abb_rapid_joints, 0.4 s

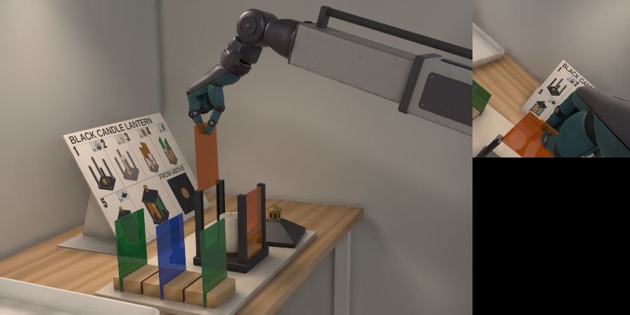R joints 0 107 207 7 -70 -12, 816 41 1069, 1 0 -100, 98 20 1, 0, tips 15 42 121, 23 54 121, 6 53 122, -8 29 64, -17 31 57. Torso joints 571. Camera 39 1018 1256, 57 -80 -20, -81 -58 -2
MoveAbsJ [-0.2,106.7,207.1,7.5,-69.8,-11.6], vmax, fine, tool0;
g_MoveTo 0.0;
Set_thumb [14.9,41.9,121.2];
Set_index [23.0,53.7,120.8];
Set_middle [6.1,53.4,122.1];
Set_ring [-8.0,28.8,64.3];
Set_little [-17.1,30.5,56.6];
Set_torso [570.5];

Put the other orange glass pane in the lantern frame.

MoveAbsJ [0.1,101.9,189.5,8.8,-64.7,-12.5], vmax, fine, tool0;
Set_thumb [20.0,78.0,97.2];
Set_index [18.9,33.4,111.4];
Set_middle [4.3,33.6,110.0];
Set_ring [-8.2,29.0,62.6];
Set_little [-16.3,30.5,57.9];
